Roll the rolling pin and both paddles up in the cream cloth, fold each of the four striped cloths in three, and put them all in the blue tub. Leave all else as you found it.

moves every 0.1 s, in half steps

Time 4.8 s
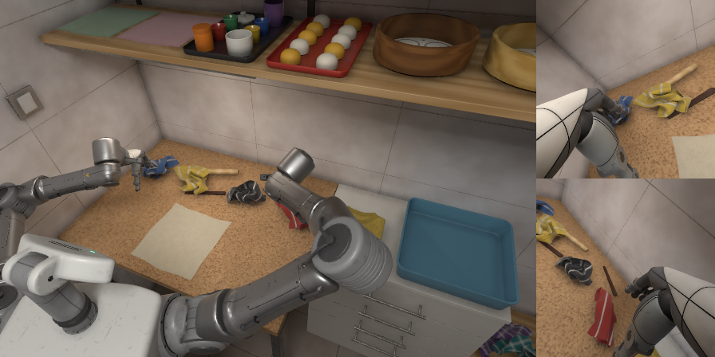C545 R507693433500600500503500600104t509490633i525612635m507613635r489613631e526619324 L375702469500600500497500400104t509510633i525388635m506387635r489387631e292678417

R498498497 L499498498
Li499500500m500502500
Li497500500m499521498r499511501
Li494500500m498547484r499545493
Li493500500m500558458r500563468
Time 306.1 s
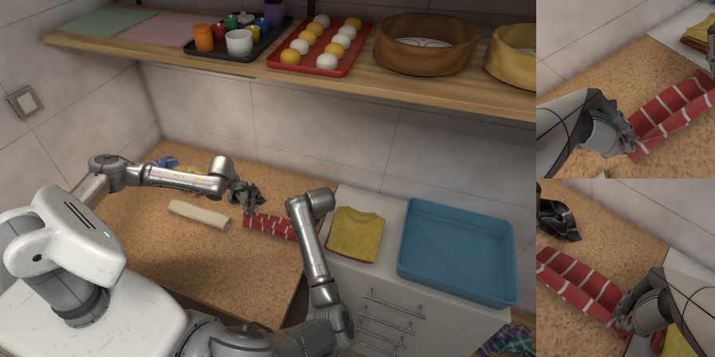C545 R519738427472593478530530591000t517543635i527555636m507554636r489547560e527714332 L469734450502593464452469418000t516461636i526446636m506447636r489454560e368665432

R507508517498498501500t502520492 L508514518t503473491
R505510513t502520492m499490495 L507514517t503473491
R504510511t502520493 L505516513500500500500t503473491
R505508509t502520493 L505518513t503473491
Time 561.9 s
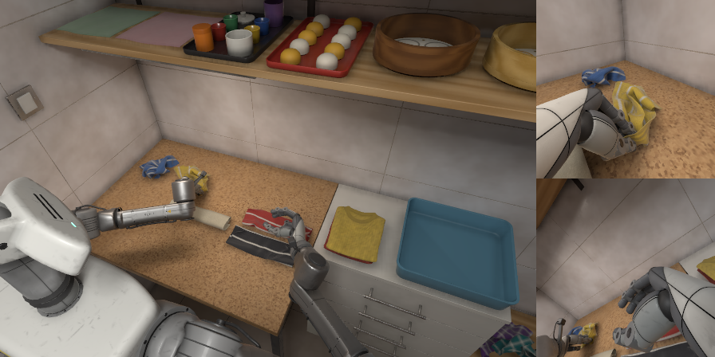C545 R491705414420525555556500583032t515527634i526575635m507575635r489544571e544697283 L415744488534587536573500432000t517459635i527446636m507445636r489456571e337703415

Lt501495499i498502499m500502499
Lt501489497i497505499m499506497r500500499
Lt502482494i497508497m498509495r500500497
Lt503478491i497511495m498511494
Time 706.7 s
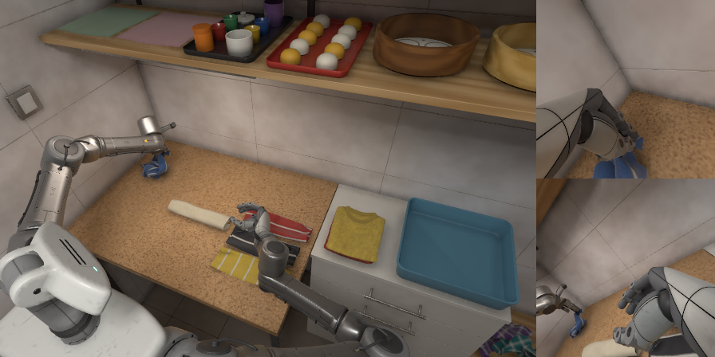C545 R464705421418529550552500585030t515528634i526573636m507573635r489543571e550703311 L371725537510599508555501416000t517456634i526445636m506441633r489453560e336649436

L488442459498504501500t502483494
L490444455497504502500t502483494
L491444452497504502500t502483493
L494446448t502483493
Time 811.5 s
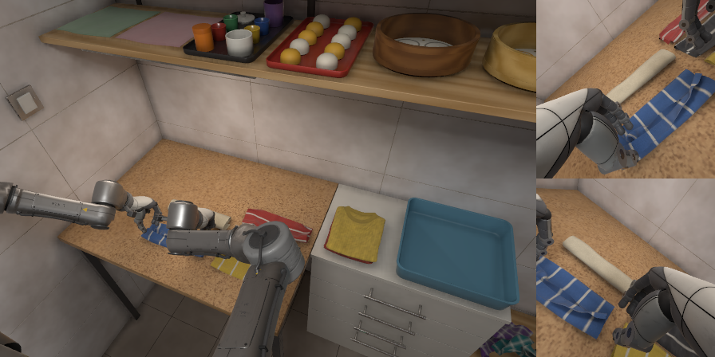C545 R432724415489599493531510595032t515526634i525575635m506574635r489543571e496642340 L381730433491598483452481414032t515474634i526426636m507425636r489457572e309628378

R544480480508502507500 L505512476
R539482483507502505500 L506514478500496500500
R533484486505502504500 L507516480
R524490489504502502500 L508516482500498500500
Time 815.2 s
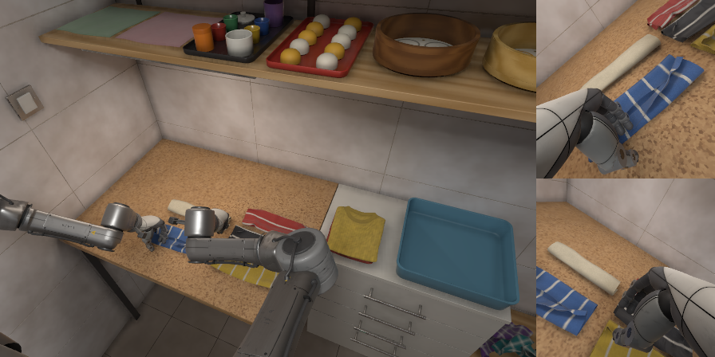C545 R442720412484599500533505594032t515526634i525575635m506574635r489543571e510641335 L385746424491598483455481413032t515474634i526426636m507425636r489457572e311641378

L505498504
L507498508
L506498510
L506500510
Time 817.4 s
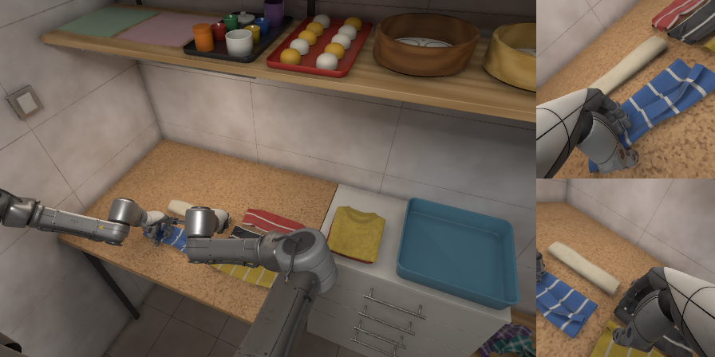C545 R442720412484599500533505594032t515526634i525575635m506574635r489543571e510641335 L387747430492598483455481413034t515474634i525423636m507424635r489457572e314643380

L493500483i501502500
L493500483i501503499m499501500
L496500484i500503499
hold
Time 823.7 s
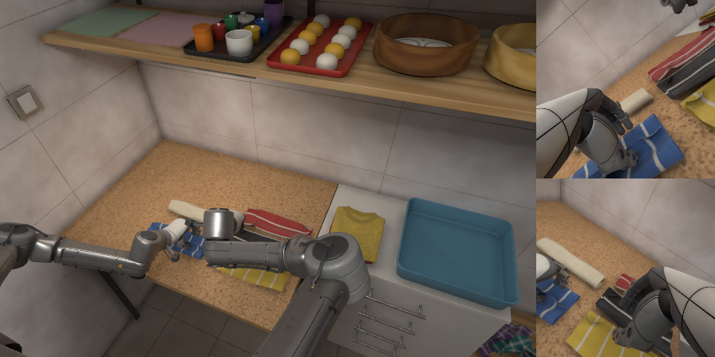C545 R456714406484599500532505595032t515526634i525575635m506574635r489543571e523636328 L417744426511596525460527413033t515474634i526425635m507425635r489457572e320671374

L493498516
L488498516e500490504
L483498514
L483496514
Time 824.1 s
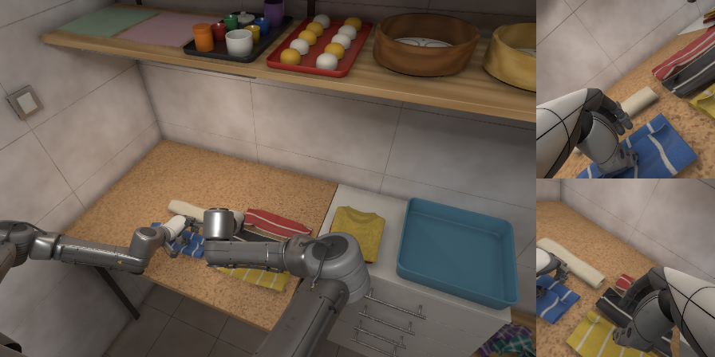C545 R456714406484599500532505595032t515526634i525575635m506574635r489543571e523636328 L415744431511596525460527413033t515474634i526425635m507425635r489457572e319670374

L481498511
L481498511
L482498508
L482496508
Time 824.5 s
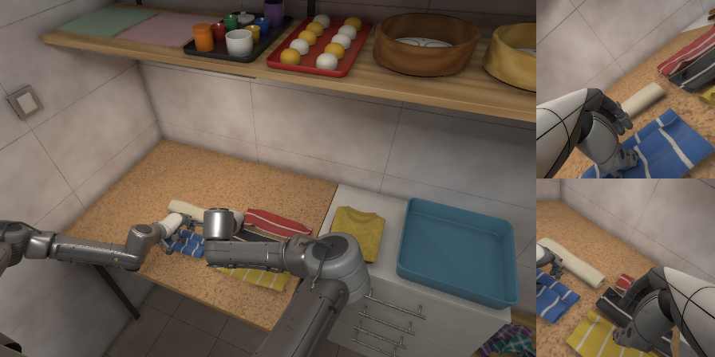C545 R456714406484599500532505595032t515526634i525575635m506574635r489543571e523636328 L411744433511596525460527413033t515474634i526425635m507425635r489457572e317669373

L481498506
L479498507
L479498507
L480498509
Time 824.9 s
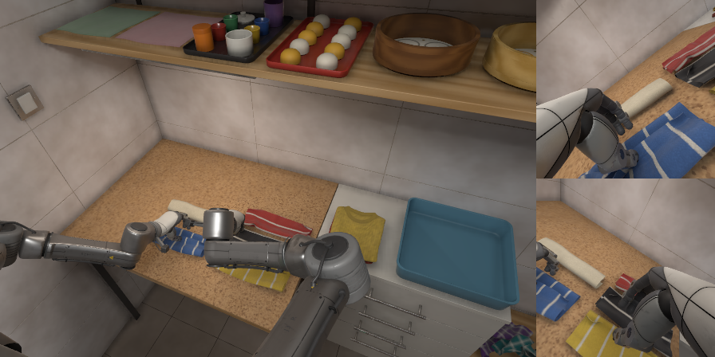C545 R456714406484599500532505595032t515526634i525575635m506574635r489543571e523636328 L407744435511596525460527413033t515474634i526425635m507425635r489457572e314667372

L482498508e493492499
L483496507e493492499
L487496505e496494500
L489498501e497498499
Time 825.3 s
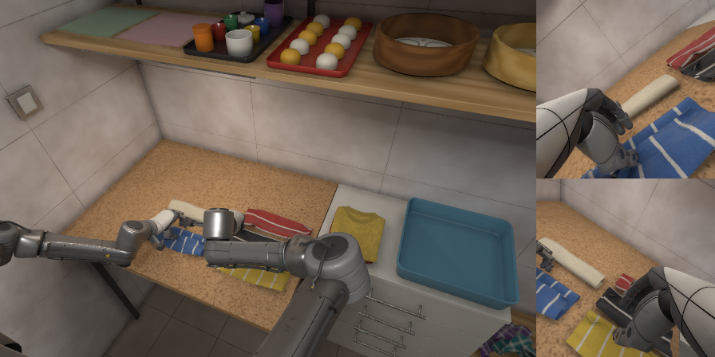C545 R456714406484599500532505595032t515526634i525575635m506574635r489543571e523636328 L403744437511596525460527413033t515474634i526425635m507425635r489457572e312666372

Le501498502
hold
hold
hold
L496498498
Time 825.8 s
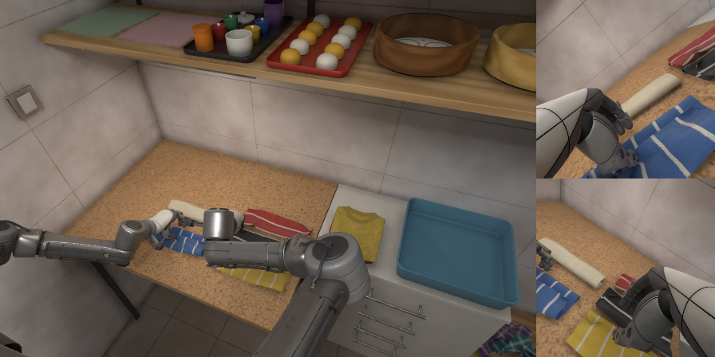C545 R456714406484599500532505595032t515526634i525575635m506574635r489543571e523636328 L402744438511596525460527413033t515474634i526425635m507425635r489457572e312665372

L491498500
L485496502
L481496504
L479496503502500499500
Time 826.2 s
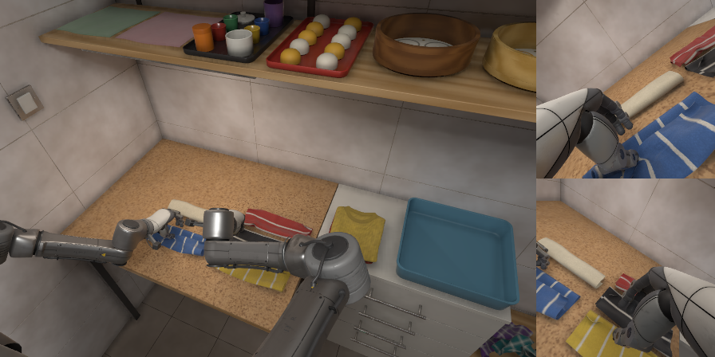C545 R456714406484599500532505595032t515526634i525575635m506574635r489543571e523636328 L399744438511596525460527413033t515474634i526425635m507425635r489457572e310665371

L477496504
L478496506
L476496507
L477496508
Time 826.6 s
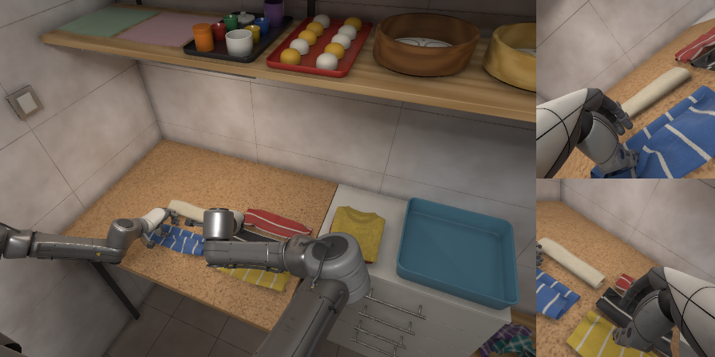C545 R456714406484599500532505595032t515526634i525575635m506574635r489543571e523636328 L395744440511596526460528413033t515474634i526425635m507425635r489457572e307664369

L477496508
L477494508
L477494508
L477494508e493486499
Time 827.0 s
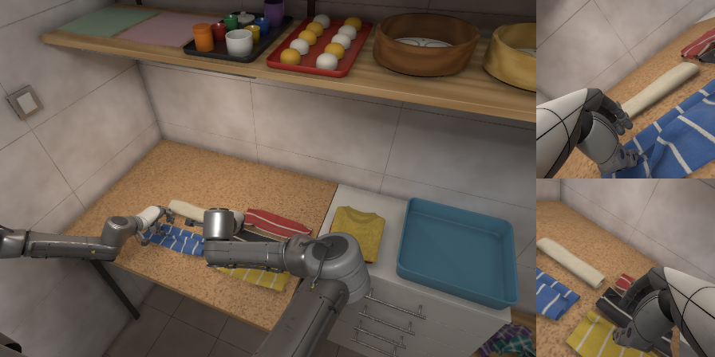C545 R456714406484599500532505595032t515526634i525575635m506574635r489543571e523636328 L390743442511596526460528413033t515474634i526425635m507425635r489457572e305662368

L479494507
L479494507
L477496508
L476494511
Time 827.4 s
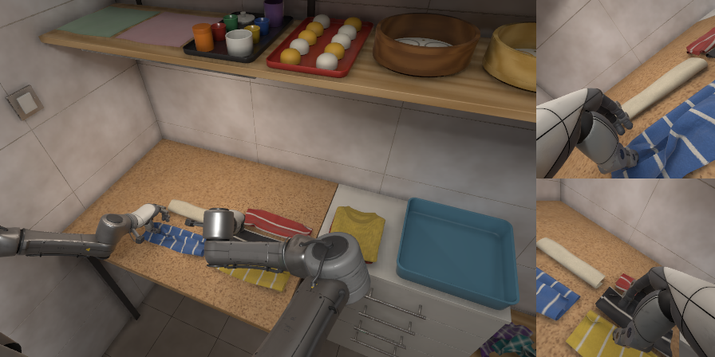C545 R456714406484599500532505595032t515526634i525575635m506574635r489543571e523636328 L385743444511596526460528413033t515474634i526425635m507425635r489457572e303660367

L479494512
L479494512
L479496512
L480496514
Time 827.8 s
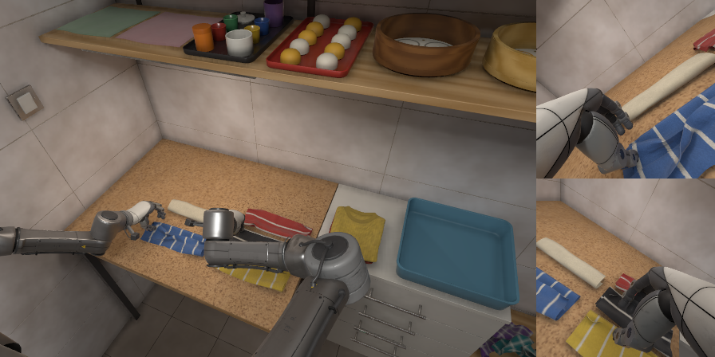C545 R456714406484599500532505595032t515526634i525575635m506574635r489543571e523636328 L380742447511596526460528413033t515474634i526425635m507425635r489457572e301659366

L481496515
L481494515
L484494516
L484494516
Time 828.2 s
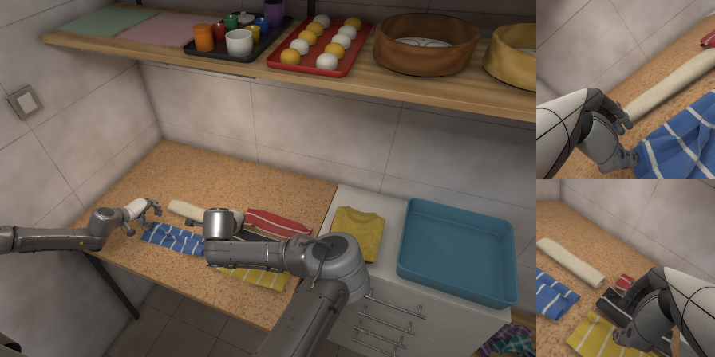C545 R456714406484599500532505595032t515526634i525575635m506574635r489543571e523636328 L376742451511596526460528413033t515474634i526425635m507425635r489457572e301659366

L486494515
L486490515
L486484512
L486478512
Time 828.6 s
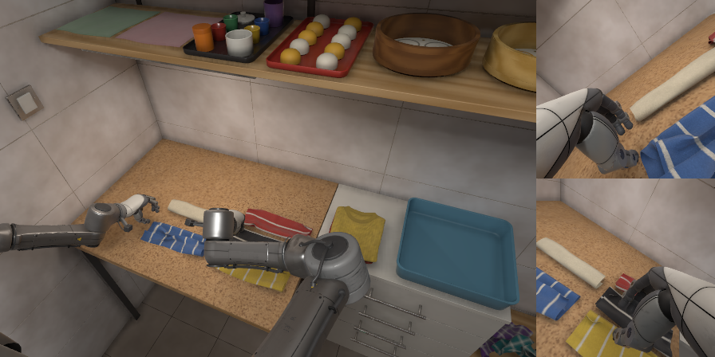C545 R456714406484599500532505595032t515526634i525575635m506574635r489543571e523636328 L374741454511596526460528413033t515474634i526425635m507425635r489457572e300658366

L487476510
L488476507
L490476503498500501500
L490478499494500501500
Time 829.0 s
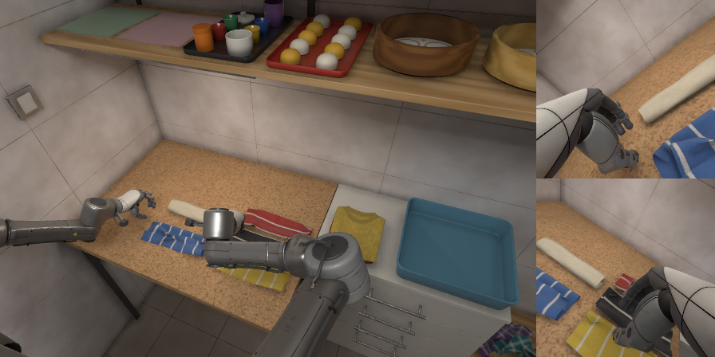C545 R456714406484599500532505595032t515526634i525575635m506574635r489543571e523636328 L370736457511596525460528413033t515474634i526425635m507425635r489457572e299654367

L489478497492500502500
L488476495491502505500
L489474493488502507500
L491474492486500508500e518434527
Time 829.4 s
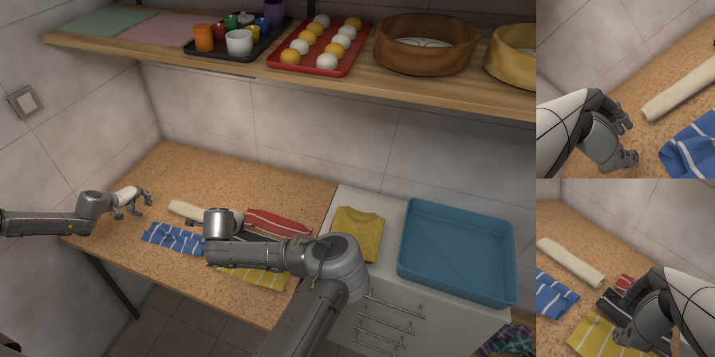C545 R456714406484599500532505595032t515526634i525575635m506574635r489543571e523636328 L368732456509598518458520411033t515474634i526425635m507425635r489457572e299644369

L491478489486498508500e517436522
L492482491490500506500e518452520
L492484491491500505500e511466512
Le510482510
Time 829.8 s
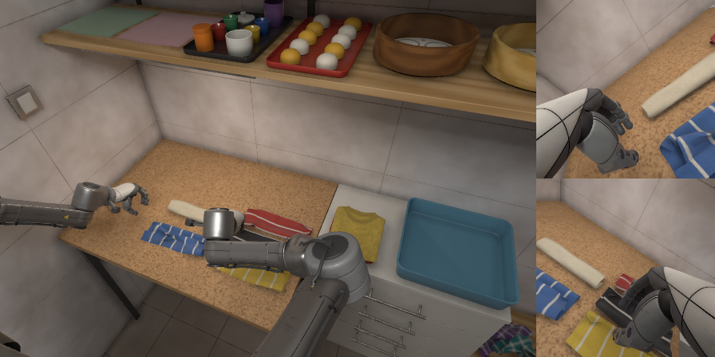C545 R456714406484599500532505595032t515526634i525575635m506574635r489543571e523636328 L366728454505599511458512410033t515474634i526425635m507425635r489457572e301633372

hold
hold
hold
hold
hold
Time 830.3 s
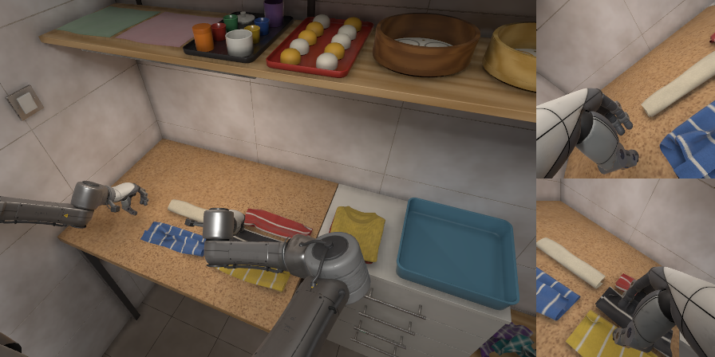C545 R456714406484599500532505595032t515526634i525575635m506574635r489543571e523636328 L366728454504599510458511410033t515474634i526425635m507425635r489457572e301632373

R510496494 L508498491502496499500
R523494492 L514498485503490498500
R537490488503500501500 L525498479505484497500
R546488488 L530498476508478498500
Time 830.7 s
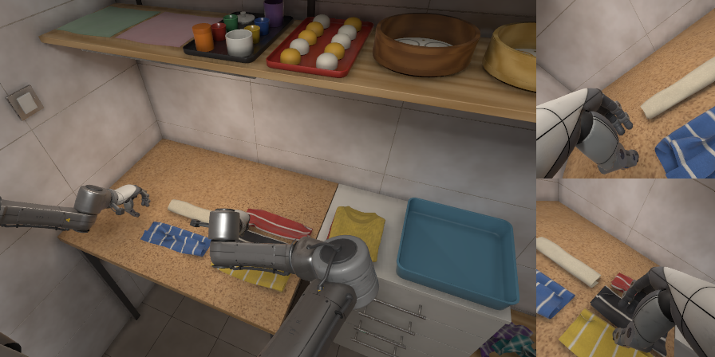C545 R460714405484599501532504595032t515526634i525575635m506574635r489543571e527636325 L368728452505599512464513407033t515474634i526425635m507425635r489457572e301634372

R549488486502500499500 L533498472508474498500
R549488486503500498500 L534498471511472499500
R548488487e527488478 L534500471511472499500
R543490487e523488480 L536502470509472500500
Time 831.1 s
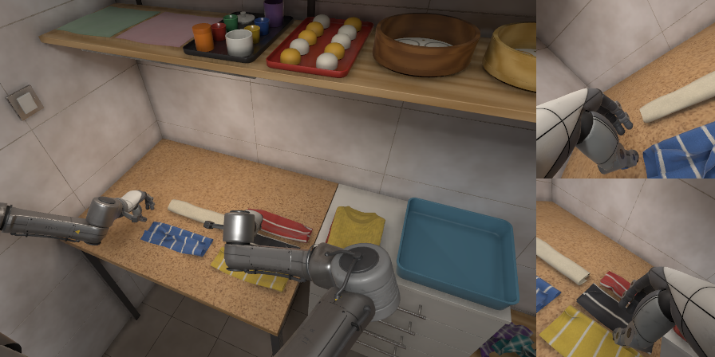C545 R471711402485599503532502595032t515526634i525575635m506574635r489543571e534634319 L376728446503598520486520403033t515474634i526425635m507425635r489457572e302640373

R540490489502502499500e520492482 L535500473509472500500
R534492490e520494479 L534502471509472500500
R526492492503500501500e514498485 L533502472509472500500
R519492494e510496490 L531502473507470501500
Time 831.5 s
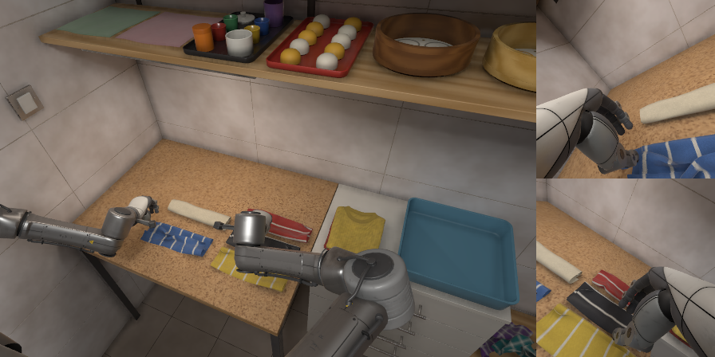C545 R477710401485599504533501595032t515526634i525575635m506574635r489543571e538632315 L382729442500597526503526403033t515474634i526425635m507425635r489457572e308647376

R513494495 L533502472508470502500
L533506472508470502500
L535510473508466502500e566548523
L535516473506464503500
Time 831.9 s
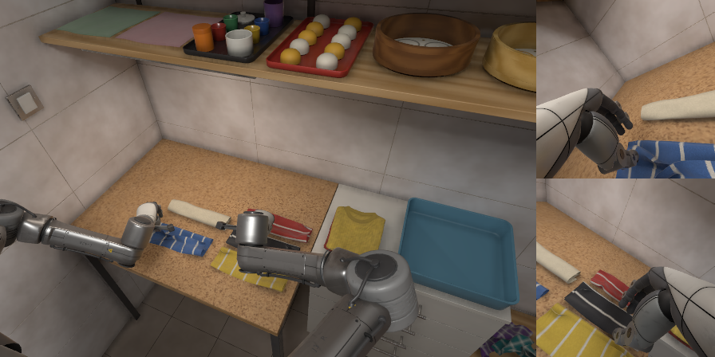C545 R479709401485599505532500595032t515526634i525575635m506574635r489543571e539632314 L389731436492595531528532409033t515474634i526425635m507425635r489457572e318655379

L535522473507464505500
L531526473507468505500
L523530480505476504500
L514530488504484502500
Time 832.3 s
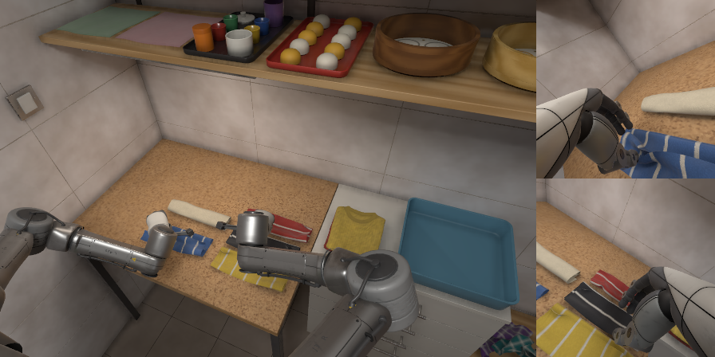C545 R479709401485599505532501595032t515526634i525575635m506574635r489543571e539632314 L394736432483593532544536418033t515474634i526425635m507425635r489457572e331666381

L506532494e532524500
L502534496
L500530500500500500500
L497524499
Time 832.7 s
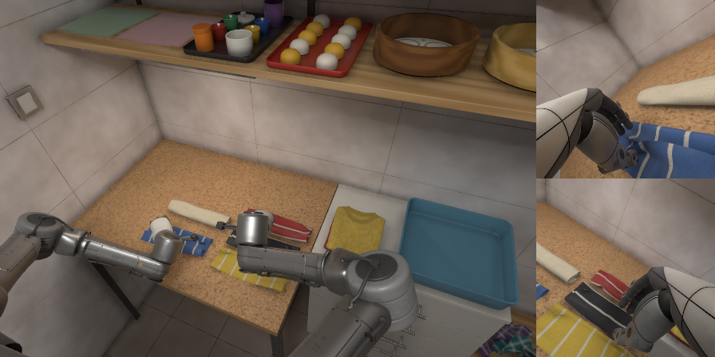C545 R479709401485599505532501595032t515526634i525575635m506574635r489543571e539632314 L394743432482593532546537419033t515474634i526425635m507425635r489457572e335671380

L499512498
hold
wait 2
L498498501
L495498503
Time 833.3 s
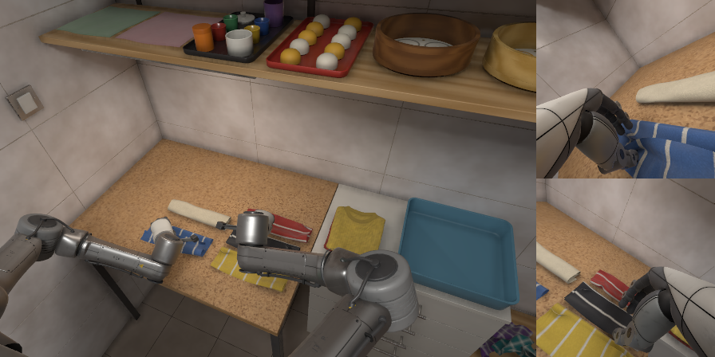C545 R479709401485599505532501595032t515526634i525575635m506574635r489543571e539632314 L394744432482593532546537419033t515474634i526425635m507425635r489457572e335672380

L491500508
L487500510500498500500
L485498511
L484498509
